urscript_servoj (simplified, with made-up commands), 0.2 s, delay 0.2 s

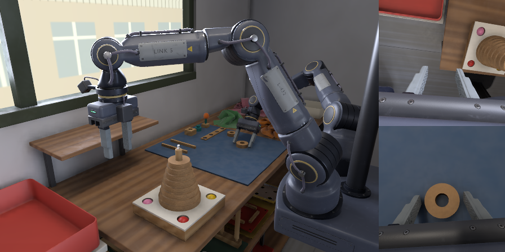R joints 50 55 37 81 -18 57 77, 504 -302 25, 3 57 -82, 100 -4 0, 78. L joints -6 31 -65 62 15 88 133, 433 521 310, -1 0 -100, 4 -100 0, 50. Torso joints 497. Base. Camera -85 923 591, 57 -75 -34, -80 -60 0
right: servoj([0.8722, 0.9531, 0.6372, 1.4103, -0.3127, 0.9999, 1.3495])
right: rq_move(75)
left: servoj([-0.1115, 0.5338, -1.1396, 1.0780, 0.2641, 1.5323, 2.3142])
left: rq_move(140)
set_torso([0.497])
set_base([0.000, 0.000, 0.0000])

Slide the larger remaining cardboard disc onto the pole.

right: servoj([0.8718, 0.9534, 0.6370, 1.4093, -0.3123, 1.0012, 1.3497])
right: rq_move(122)
set_base([0.000, 0.000, 0.0001])
